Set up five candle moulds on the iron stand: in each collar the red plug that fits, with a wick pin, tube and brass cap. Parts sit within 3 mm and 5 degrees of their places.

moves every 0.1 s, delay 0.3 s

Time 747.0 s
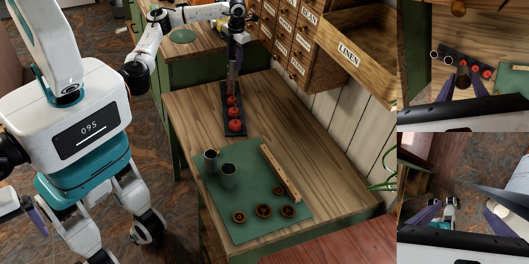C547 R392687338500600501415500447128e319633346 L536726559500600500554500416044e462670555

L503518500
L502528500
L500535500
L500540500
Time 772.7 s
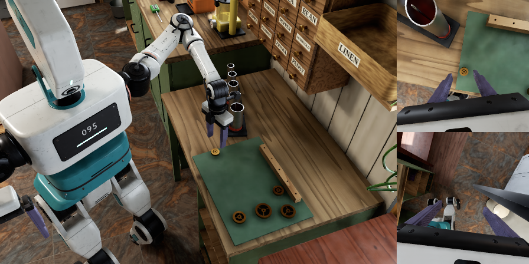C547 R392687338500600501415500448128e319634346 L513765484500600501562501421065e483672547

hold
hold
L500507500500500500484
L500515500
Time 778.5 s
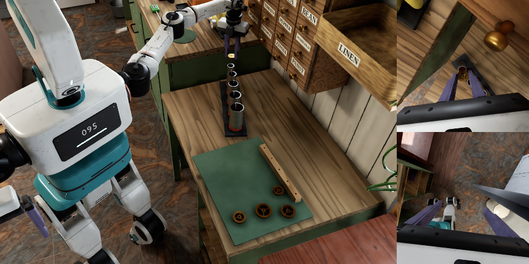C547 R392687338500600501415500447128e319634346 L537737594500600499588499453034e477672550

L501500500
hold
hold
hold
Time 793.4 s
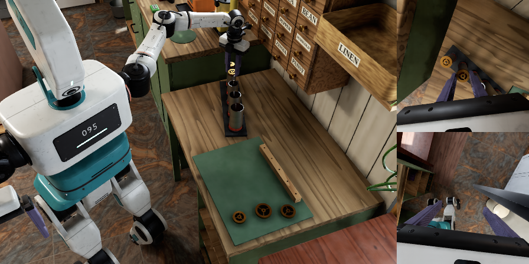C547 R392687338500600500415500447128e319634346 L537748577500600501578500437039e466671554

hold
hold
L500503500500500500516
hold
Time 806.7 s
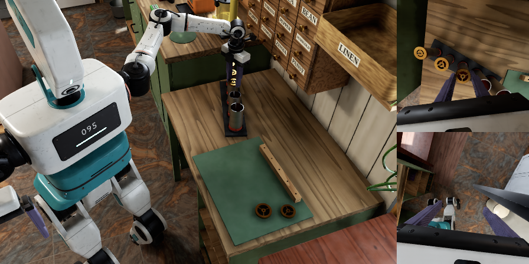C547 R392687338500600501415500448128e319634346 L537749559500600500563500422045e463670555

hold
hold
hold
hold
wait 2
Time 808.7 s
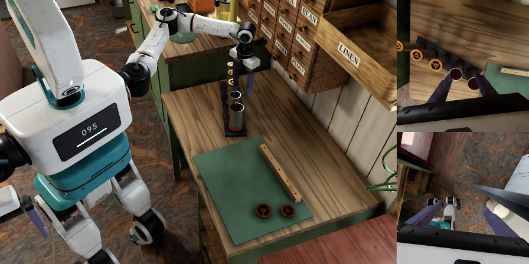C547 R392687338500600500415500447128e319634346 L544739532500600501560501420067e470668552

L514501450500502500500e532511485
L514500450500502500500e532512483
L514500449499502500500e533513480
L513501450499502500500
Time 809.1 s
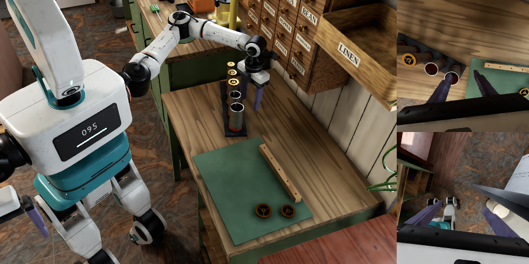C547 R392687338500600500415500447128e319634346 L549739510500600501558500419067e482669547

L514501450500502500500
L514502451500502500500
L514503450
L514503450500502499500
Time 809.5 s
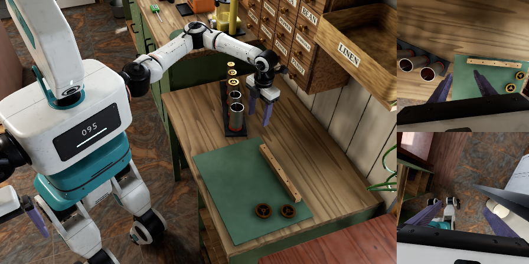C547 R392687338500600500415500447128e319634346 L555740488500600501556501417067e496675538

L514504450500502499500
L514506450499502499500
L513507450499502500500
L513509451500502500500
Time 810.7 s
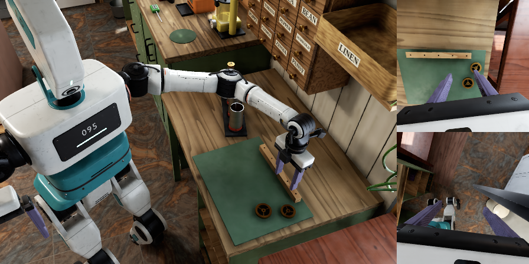C547 R392687338500600500415500447128e319634346 L571752424499600500548501413067e523689483

L504531490
L503524496
L502516499
L501508500
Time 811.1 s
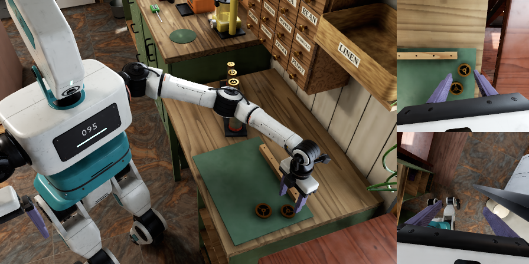C547 R392687338500600500415500448128e319634346 L574767412499600501547501412067e521693465

hold
hold
hold
L500508500
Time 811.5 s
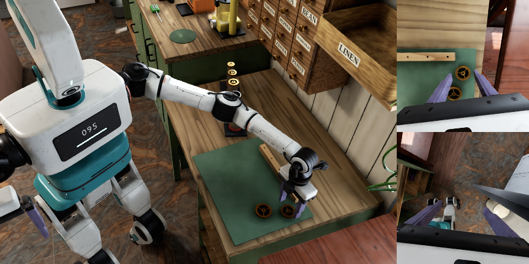C547 R392687338500600500415500447128e319634346 L574773412500600500547501412067e520696462

L500515500
L500515500
L500511500
L500506500
hold
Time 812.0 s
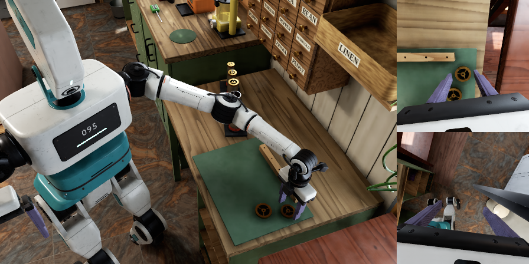C547 R392687338500600500415500448128e319634346 L574776412500600500547501412067e519698462

hold
L500500500500500499479
hold
L500500500500500500500
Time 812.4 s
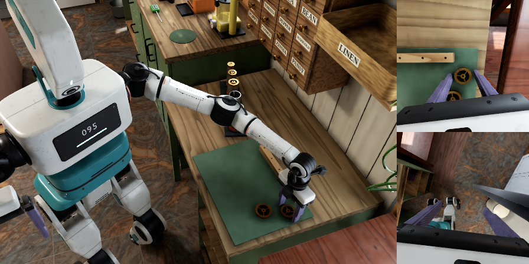C547 R392687338500600501415500448128e319634346 L574779412500600500547501412067e519699460

L500500500
L500500500
hold
L500499500500500500494
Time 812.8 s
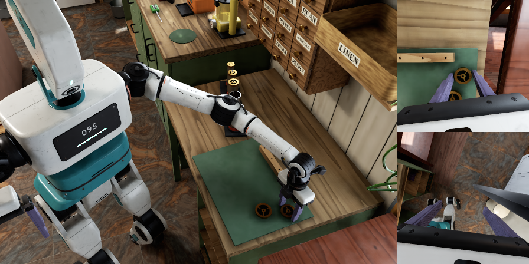C547 R392687338500600500415500448128e319634346 L574779412500600500547500412051e519699461

L500492500
L501482500
L500472500
L499467499
L500471500
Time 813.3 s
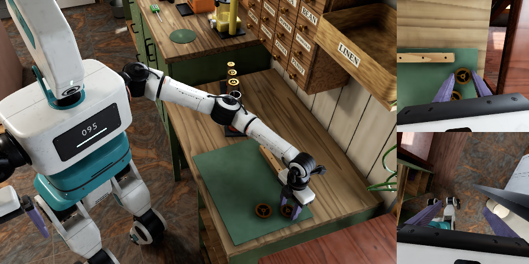C547 R392687338500600501415500448128e319634346 L574778412500600501547500412051e519698462

L500479500
L500489500
hold
hold
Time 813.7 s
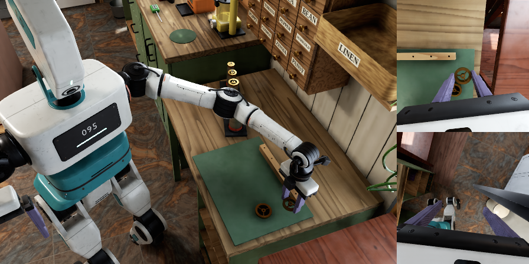C547 R392687338500600501415500448128e319634346 L574765412500600501547500412051e521693465

L498498508
L495496518
L493494530
L490492539
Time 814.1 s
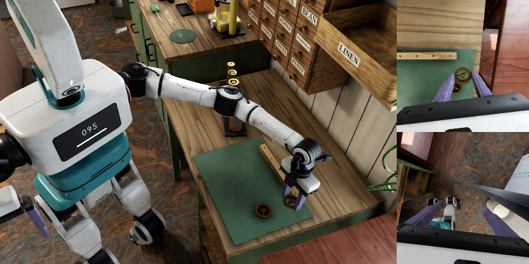C547 R392687338500600501415500448128e319634346 L574763412500600501547500412051e521692465

L488490545
L487489549
L487489550
L487490550
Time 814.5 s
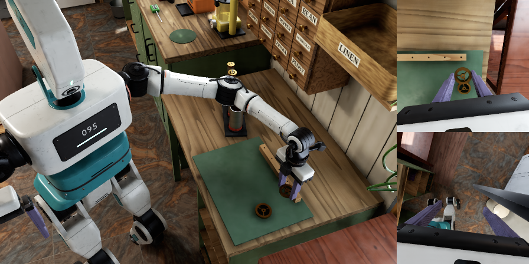C547 R392687338500600501415500447128e319634346 L572760424501600500547500412051e523692481

L488489550
L488489550
L487489550
L487490549
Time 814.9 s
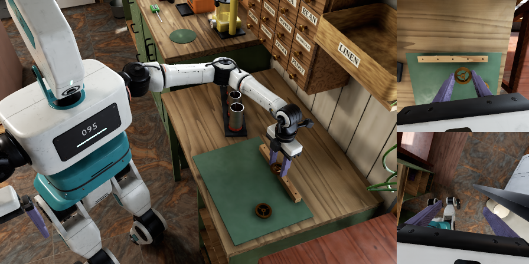C547 R392687338500600501415500448128e319634346 L566756445501600500547500412051e519689504

L487489549
L488489550
L488489550
L487490550
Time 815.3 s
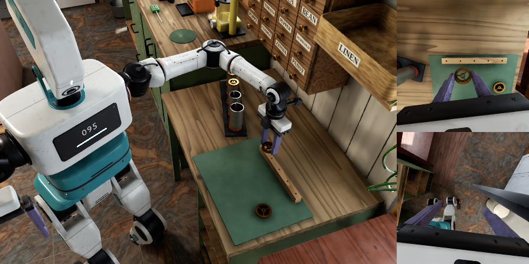C547 R392687338500600501415500448128e319634346 L561751467501600500547500412051e510683523

L487490550e469486526
L487489550
L487489549
L488490550
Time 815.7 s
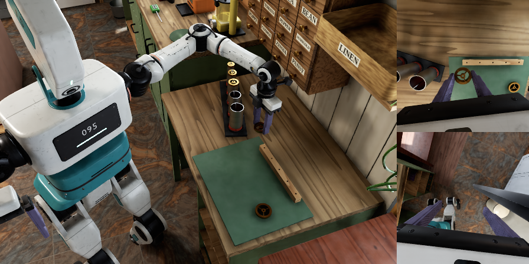C547 R392687338500600501415500448128e319634346 L556747489500600500547500412051e498674537

L488490550
L487490550
L487490548
L489491546e478497508
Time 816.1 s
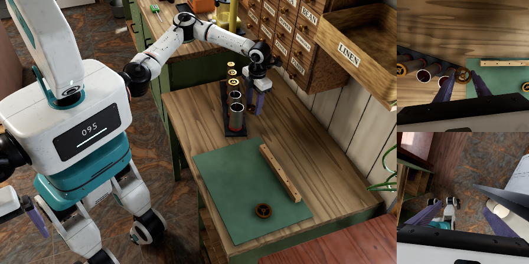C547 R392687338500600501415500448128e319634346 L551742511500600500547500412051e485669546

L490493540
L492495533
L494496523
L496498515
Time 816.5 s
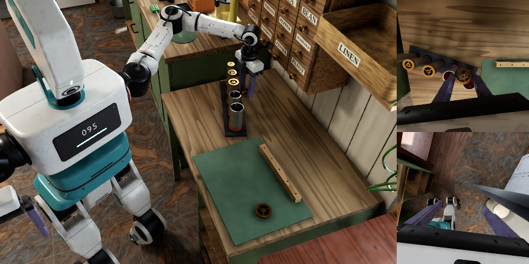C547 R392687338500600501415500448128e319634346 L546738532500600500547500412051e473665551

L498499507
hold
L500500500
hold
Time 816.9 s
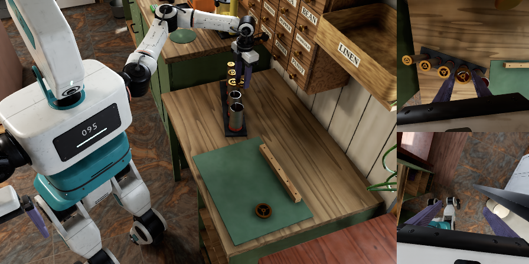C547 R392687338500600500415500448128e319634346 L543737543500600500547500412051e469664552

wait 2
L493500496
L485502491
L482505489
L484509490
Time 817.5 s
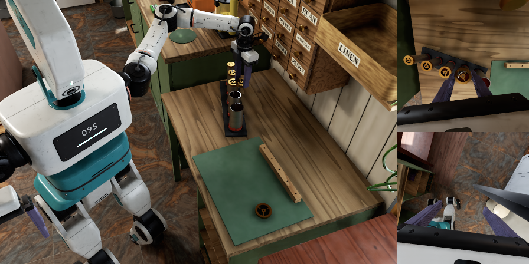C547 R392687338500600500415500448128e319634346 L543737544500600501547500412051e469664552

L490512494
L496513498e500505501
L501512500e502506501
L503511501
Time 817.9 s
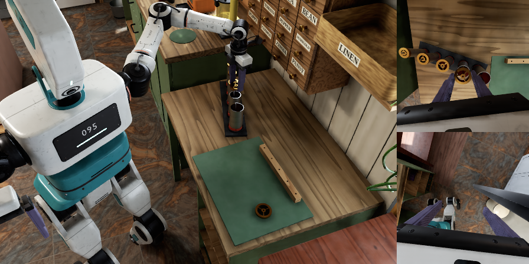C547 R392687338500600500415500448128e319634346 L537739540500600501547501412051e463663553

L503509501
L503507501
L502506500500497500500
L501505500500494500500
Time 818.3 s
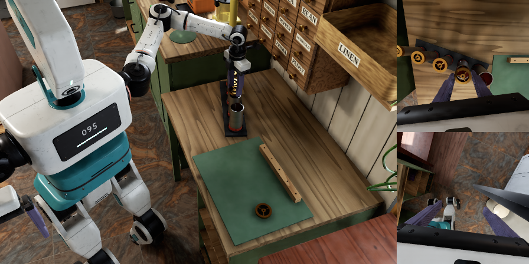C547 R392686338500600500415500447128e319634346 L536745539500600500547500412051e463665554

L500505500500493500500
L500505500500494500500
L500503500500496500500
hold
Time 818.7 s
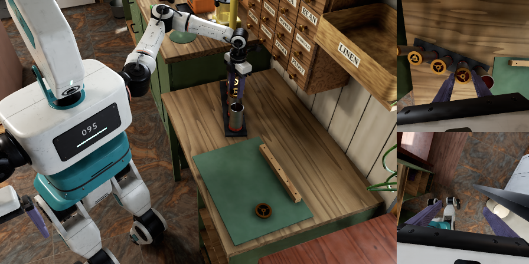C547 R392687338500600501415500448128e319634346 L537748540500600500551500414051e465665553

hold
L500502500500500500516
hold
hold
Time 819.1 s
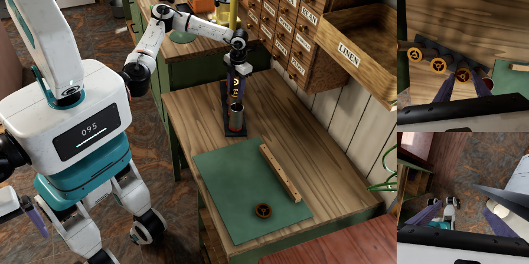C547 R392687338500600501415500447128e319634346 L537749540500600501556501417051e465665553

hold
hold
hold
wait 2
L500490500500500500506
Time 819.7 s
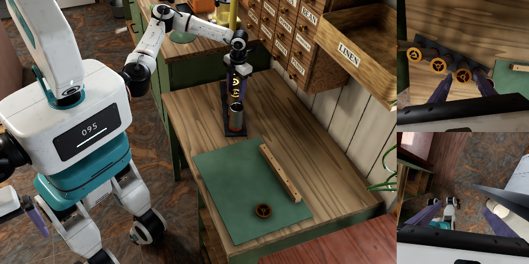C547 R392687338500600501415500447128e319634346 L537749540500600501556501417067e465665553

L500481499
L500477495
L501479489
L504485476500501500500e505501499
L506492462
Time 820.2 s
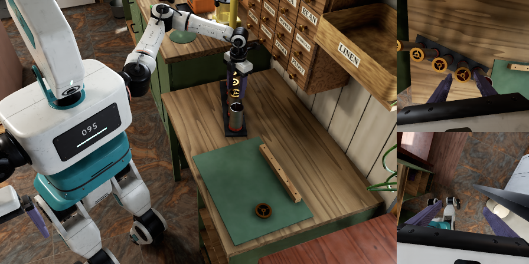C547 R392687338500600500415500448128e319634346 L537745539500600500556500417067e464664553

L507498453500501500500
L507501449500501500500
L507502447
L507504447499501500500
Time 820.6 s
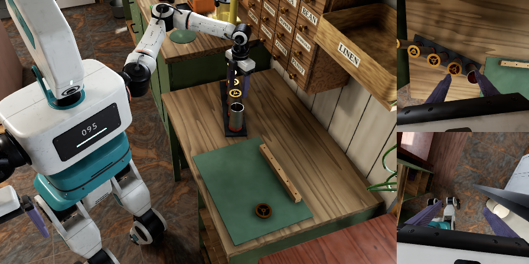C547 R392687338500600500415500448128e319634346 L538738529500600501555500417073e467664552

L507505447499502500500
L508506447e535516484
L508506447500501500500
L508506447500502500500
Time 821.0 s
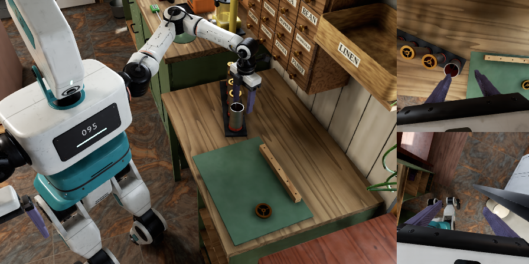C547 R392687338500600500415500448128e319634346 L541739506500600501554501416073e479665548

L507507448
L507508448499501500500
L507509448499501500500
L508509447499502500500
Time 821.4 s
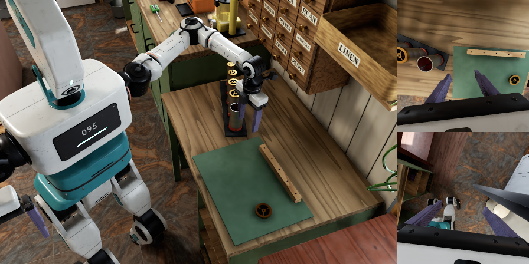C547 R392687338500600500415500447128e319634346 L544742483500600501552501415073e495673539

L507510448
L507511448500501499500
L507513449500501499500
L508515449
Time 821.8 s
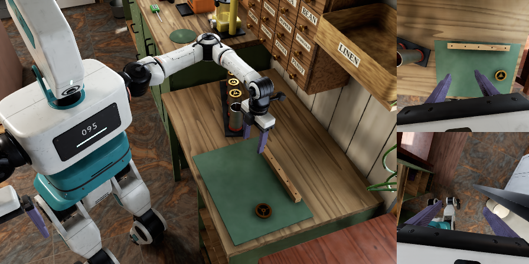C547 R392687338500600500415500447128e319634346 L547746460499600501550501414073e509681525

L507518451499502499500
L507521452e511511458
L507526456500501499500
L506529461
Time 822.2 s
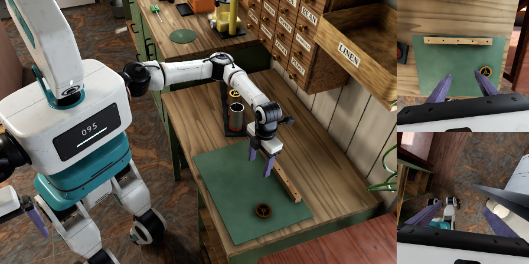C547 R392687338500600500415500447128e319634346 L549751438499600501549501413073e518690505

L504531471
L503529482499501499500
L502523491
L501516497
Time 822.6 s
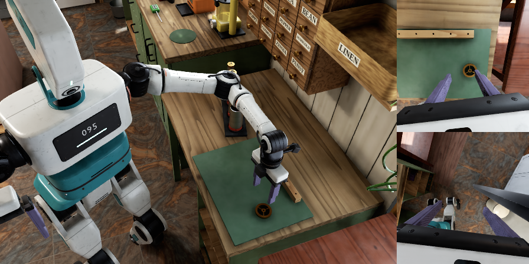C547 R392687338500600500415500448128e319634346 L552762418500600501548501412073e522695486

L500508500
hold
L501500500
hold
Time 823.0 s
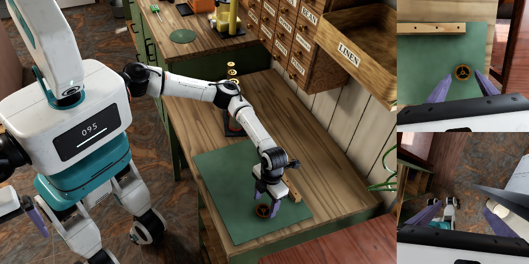C547 R392687338500600500415500447128e319634346 L552772413500600501547501412073e521699481

L500501500
L500507500
L501514500
L501515500
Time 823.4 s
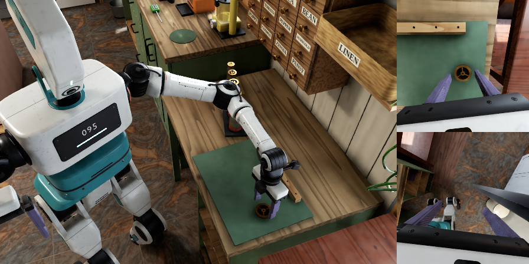C547 R392687338500600500415500448128e319634346 L552773413500600500547500412073e521699481

L500512500
L499507500
hold
hold
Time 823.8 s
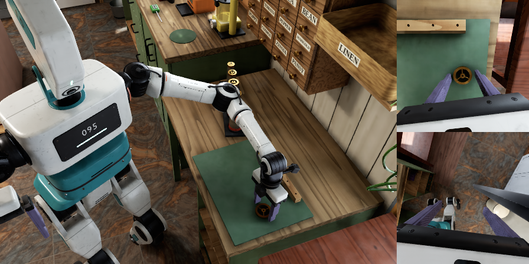C547 R392687338500600501415500448128e319634346 L553778413500600500547500412073e520701480

hold
L500500500500500500479
hold
hold
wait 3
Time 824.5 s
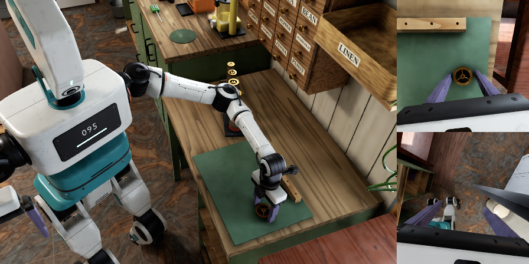C547 R392687338500600501415500448128e319634346 L552779413500600500547500412073e520702480

L500495500500500500492
L500487500
L501477500
L500469500
L500468500
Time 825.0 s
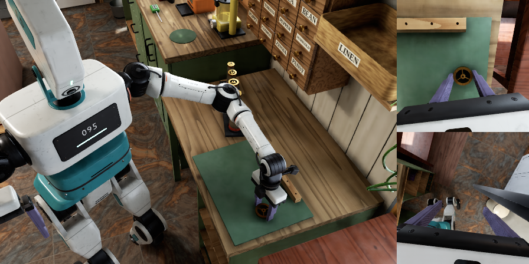C547 R392687338500600501415500448128e319634346 L552779413500600501547500412058e520702480

L500474500
L500484500
hold
L500498499
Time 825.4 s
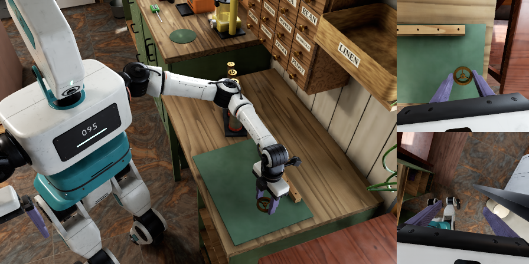C547 R392687338500600501415500448128e319634346 L553767413501600500547500412058e522697481

hold
hold
L499498509
L498495519
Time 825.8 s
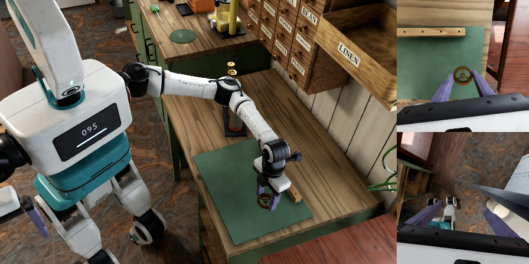C547 R392687338500600501415500448128e319634346 L553763413500600500547500412058e522696481

L498492530
L497490538500500501500
L495488545
L495487549
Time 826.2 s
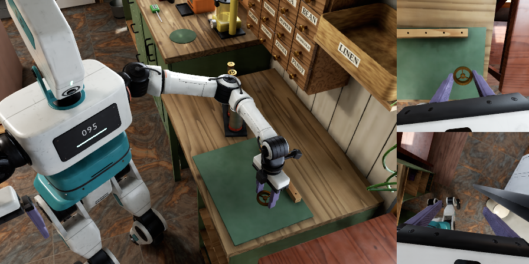C547 R392687338500600501415500447128e319634346 L552762417501600500547500412058e522695485

L495487551
L495487551
L495487550
L495487549
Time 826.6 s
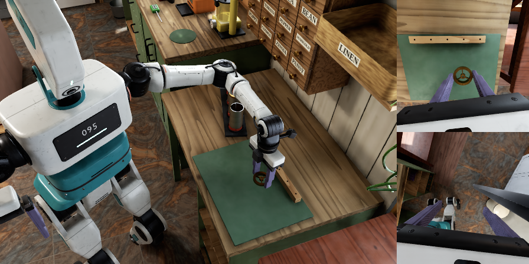C547 R392687338500600501415500447128e319634346 L551757435501600500547500412058e519691504

L495487550
L496487550
L496487550
L495487550
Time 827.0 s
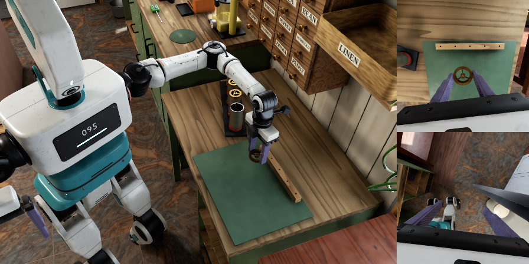C547 R392687338500600501415500448128e319634346 L549751457500600500547500412058e511683522

L495487550
L495487551
L495488551e469486520
L496488550e472490516
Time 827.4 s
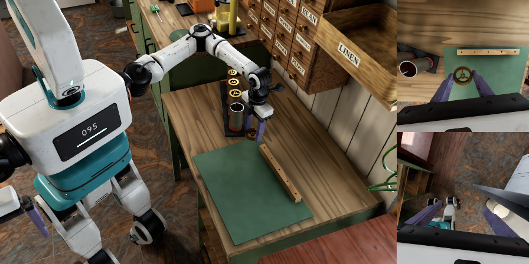C547 R392687338500600501415500448128e319634346 L548746479500600500547500412058e499674536

L496488549
L495489547
L496492540
L497495532
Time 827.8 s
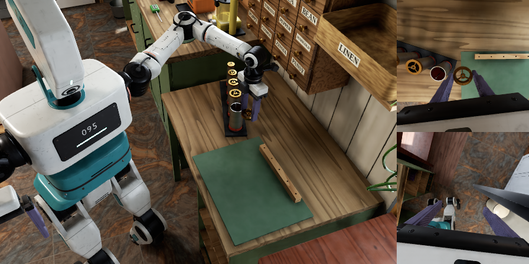C547 R392687338500600501415500448128e319634346 L546741502500600500547500412058e485668545

L498497523
L499499515
L499500508
hold
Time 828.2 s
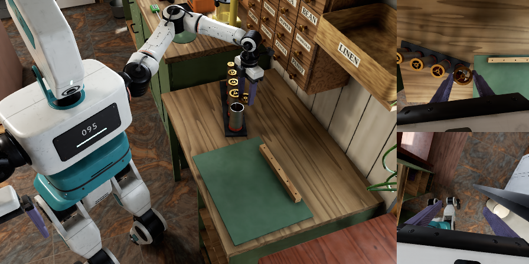C547 R392687338500600501415500448128e319634346 L545737519500600500547500412058e476664549

L500500500
hold
hold
hold
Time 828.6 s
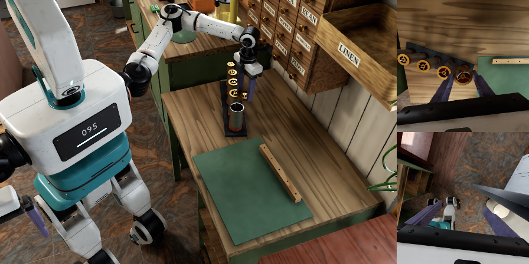C547 R392687338500600500415500448128e319634346 L544737523500600500547500412058e474663550

L492500495
L484502491
L480505489e488500504
L482509490
L489512494
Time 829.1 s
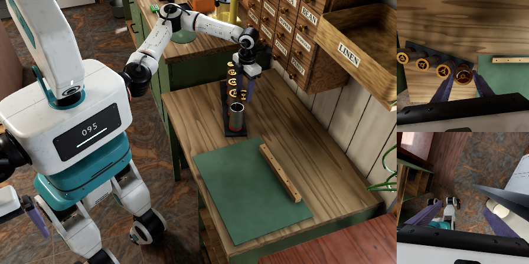C547 R392687338500600500415500448128e319634346 L542737522500600500547500412058e474663550

L496513498
L501512500
L503511501
L503509501
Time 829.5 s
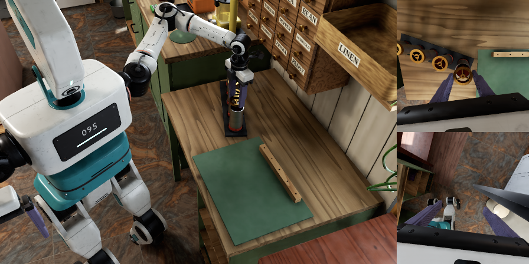C547 R392687338500600500415500448128e319634346 L536742519500600500547500412058e469663552

L503507500
L502506500500497500500
L500505500500494500500
L500505501500493499500
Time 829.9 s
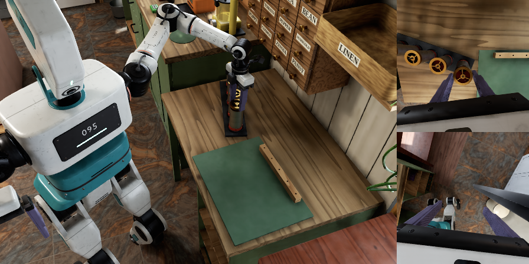C547 R392687338500600500415500448128e319634346 L537746519500600500547500412058e471663551

L500505500500494499500
L500503500500496500500
hold
L500502500
